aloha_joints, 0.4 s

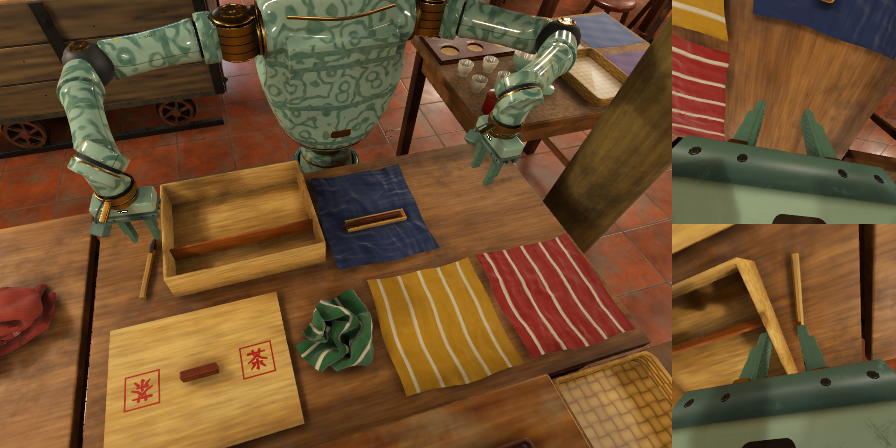R joints 100 85 -93 97 123 -105 50, 427 -518 121, 0 1 -100, -10 -99 -1, 35. L joints 101 52 -86 109 130 -114 5, 480 243 163, 0 -1 -100, -100 0 0, 46. Torso joints 269. Base. Camera 1003 -285 813, -57 19 -80, 28 96 3
[1.765, 0.908, -1.509, 1.906, 2.264, -1.996, 0.084, 0.42, 1.742, 1.489, -1.615, 1.694, 2.149, -1.831, 0.881, 0.32, 0.269, 0.000, 0.000, 0.000]

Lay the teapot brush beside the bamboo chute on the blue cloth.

[1.765, 0.908, -1.509, 1.905, 2.264, -1.997, 0.084, 0.42, 1.675, 1.487, -1.635, 1.600, 2.083, -1.714, 0.809, 0.32, 0.269, 0.000, 0.000, 0.000]
